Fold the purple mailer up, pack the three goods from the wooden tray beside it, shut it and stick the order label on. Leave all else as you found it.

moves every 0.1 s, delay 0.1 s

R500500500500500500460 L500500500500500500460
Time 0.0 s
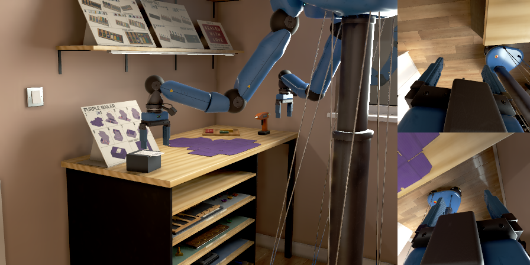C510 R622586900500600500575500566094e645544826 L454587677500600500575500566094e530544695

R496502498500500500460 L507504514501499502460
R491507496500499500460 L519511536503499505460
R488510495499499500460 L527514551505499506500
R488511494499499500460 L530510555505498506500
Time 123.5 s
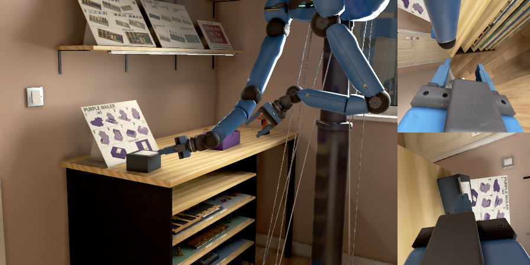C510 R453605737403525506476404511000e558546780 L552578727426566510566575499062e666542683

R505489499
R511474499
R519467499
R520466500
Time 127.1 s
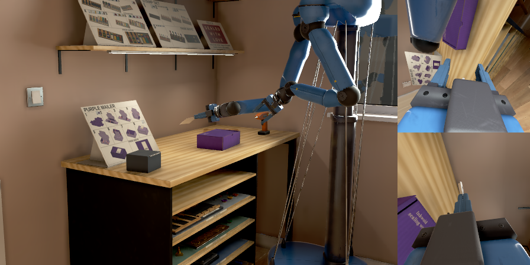C510 R495584883414526544482404521000e619554888 L575578837436566539560575471062e660542751

hold
hold
hold
hold
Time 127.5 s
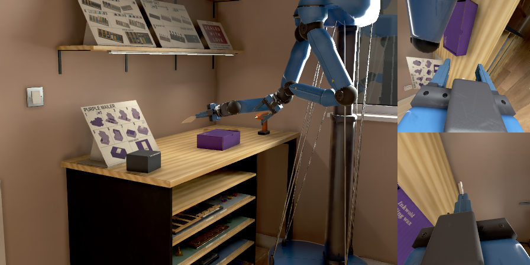C510 R496584886414526545482404521000e619554889 L575578839437566540560575471062e660542752

hold
hold
hold
hold
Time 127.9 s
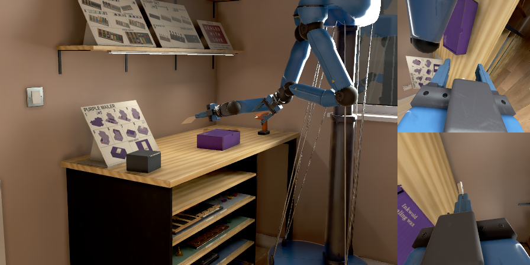C510 R496584886414526545482404521000e619554889 L575578839437566540560575471062e660542752

hold
hold
R514499507501495502500 L479506512502498492468
R529498516502489504500 L459510527504495483500
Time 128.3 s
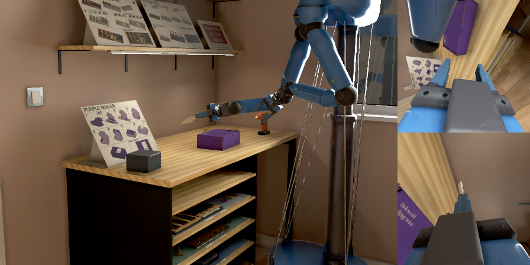C510 R496583886414525544482404520000e622555891 L574579839438567540562573471062e660546758

R537501520502488505500 L450508535505495479500
R539503516502488505500 L450507535505496477500
R539507508503489504500 L449505533505497476500
R539509501503490504500 L450503532506497476500
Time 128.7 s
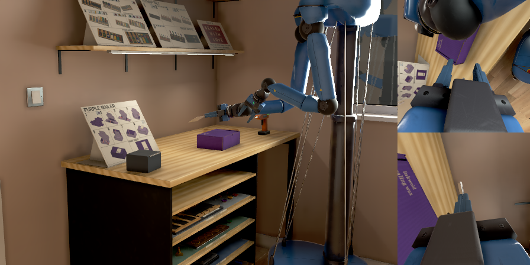C510 R513584893406518528485402514000e645559900 L553583855459581542584551481035e635559790

R539511494503491503500 L452501534506497475500
R539512489502492501500 L456500538505498475500
R532511483501495500500 L462499542504499477500
R524508477501497499500 L467499544504499479500
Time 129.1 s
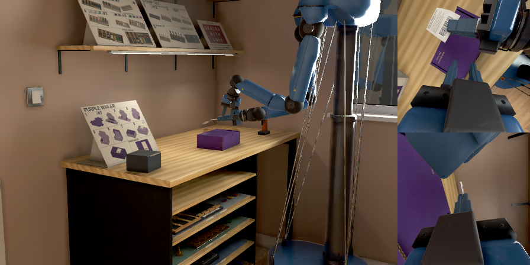C510 R529589889403515517486401509000e660558905 L532584871491588547598517487030e601554809

R515506481501498498500 L477500532503499485500
R506503491500499499500 L490500513
hold
hold
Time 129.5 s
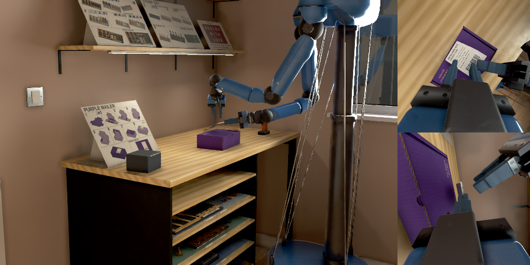C510 R534592883402517515485402508000e661558907 L524584882506587550599500488030e590548815

hold
L500500501500500500500
hold
R499500502 L499500501
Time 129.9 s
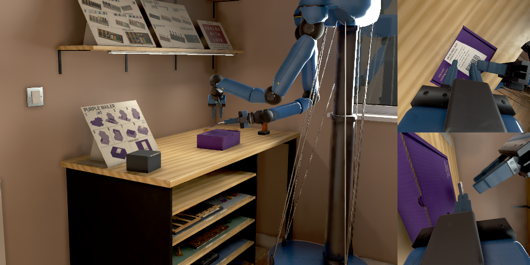C510 R535591883402516515485401508000e661558907 L525584882506586550599500488030e590548815

hold
hold
R501499500
hold
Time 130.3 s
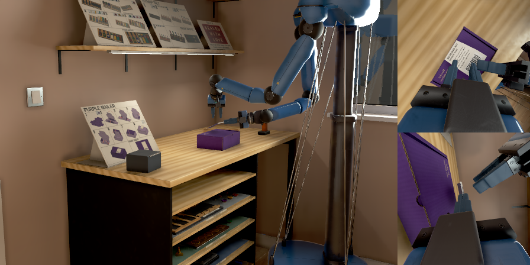C510 R535591883402516515485402508000e661558907 L524584882506586550599500488030e590548815

R501502500499500499500 L501502501
R504514498497500494500 L501510505
R507524496495499490500 L501517508
R509524496494499488500 L502520509500499500500
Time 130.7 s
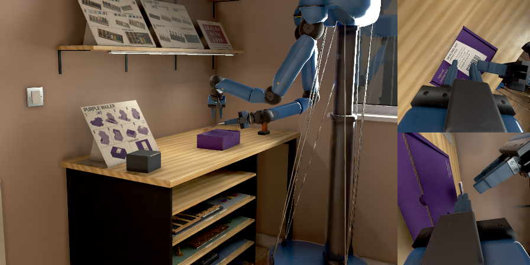C510 R536595883404523514479403511000e661558907 L525587883506587550599500488030e590548815

R510520496494500488500 L502520509
R508513496496500491500 L502520508
R504507497498500495500 L502520507
R502503499499500498500 L501522505
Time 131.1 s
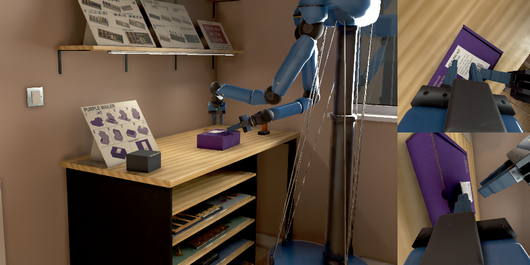C510 R539603881408537511465408518000e662557908 L526596887506587550599500489030e591548817

L500523502
R500499500 L500520500
R500499500500500500510 L501515499
L501508499
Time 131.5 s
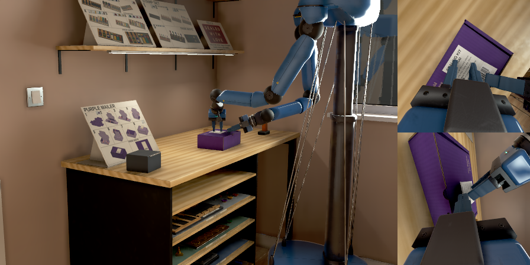C510 R539603881408539511464409519000e662557908 L526604888506586550599500489030e590547817

R500498499
hold
hold
R503498498
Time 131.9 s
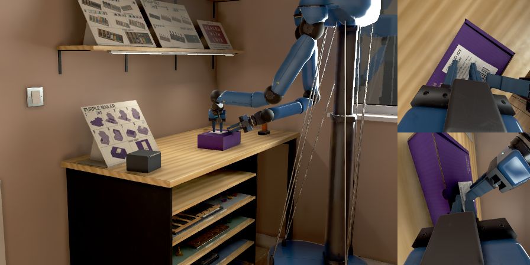C510 R539603881408538511464409519010e662557908 L526605888505586550599500489030e590547817

R505497497
R510497495
R516496492
R522494489
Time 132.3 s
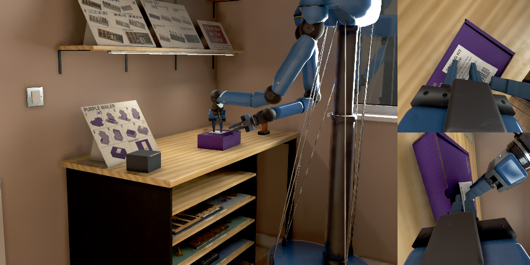C510 R544602879408538511464409519010e664557911 L526605888505586551599500489030e590547817

R525491492500499499540 L501505499
R524487512502499496540 L503497498
R523484533504499493540 L507490496
R524482542505498492540 L518489491
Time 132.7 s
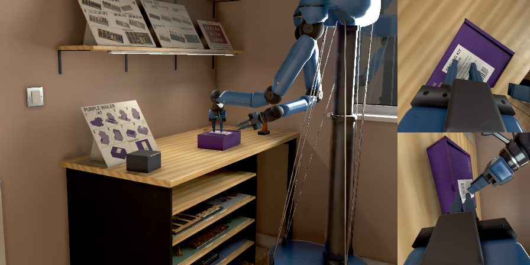C510 R554597880410542511460410517024e674553918 L527604887506586550599500489030e592549816

R525482543505498493540 L527496487
R525482542505499493540 L521508490
R522483537505499494534 L509515495
R512490522503499496500 L502512498
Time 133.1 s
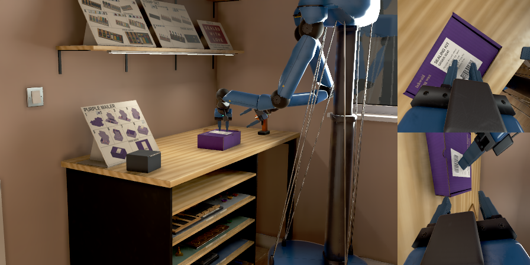C510 R566589899415552512449414510082e693546910 L535604883505587550599500489030e599552812

L499503498500499500540
R498501502 L498487493502497499540
L496470486505493499540
L493463477510487501540
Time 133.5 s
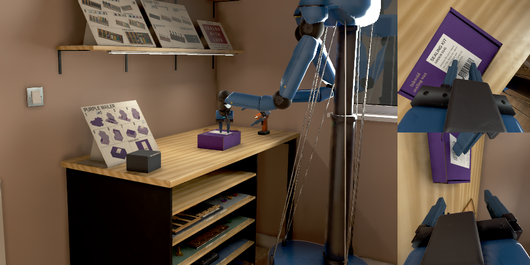C510 R567588903416553512447415508094e695545908 L534601881504585553600500492031e602554809

L493467468514483501540
L492469464515482501540
L491471466514483501528
L494483480509489501500
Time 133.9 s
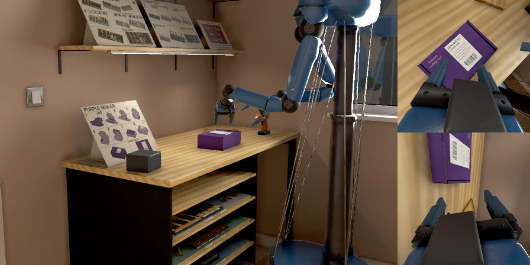C510 R568587902416553512447415508094e695545908 L531586867488573567599500517088e613557799

L497495494
hold
hold
hold
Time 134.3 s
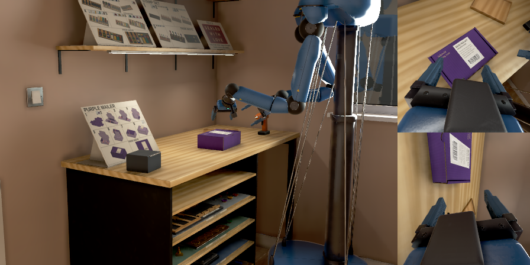C510 R567588903416553512447415508094e695545908 L529584864483569570597500524094e614558799

hold
R501499498 L501500500
R501499498
L500500501
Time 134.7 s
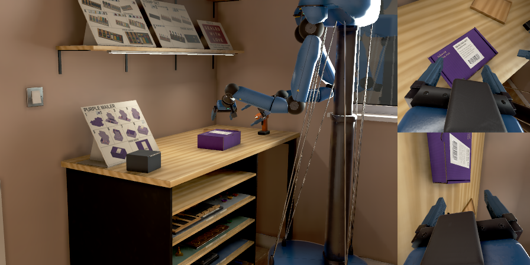C510 R568587902416553512447415508094e695545909 L530584864483569570597500523094e614558799

hold
hold
hold
hold
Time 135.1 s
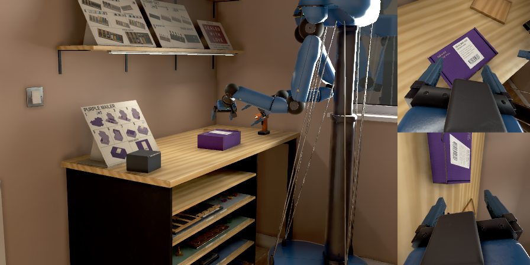C510 R568587902416553512447415508094e695545909 L530584865483569570597500523094e614558799

hold
hold
hold
hold
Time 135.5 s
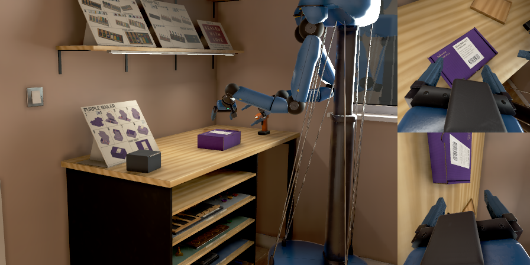C510 R568587902416553512447415508094e695545909 L530584864483569570597500523094e614558799

hold
hold
hold
hold
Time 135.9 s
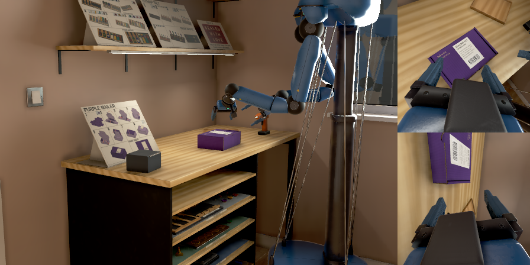C510 R568587902416553512447415508094e695545909 L530584864483569570597500523094e614558799

done
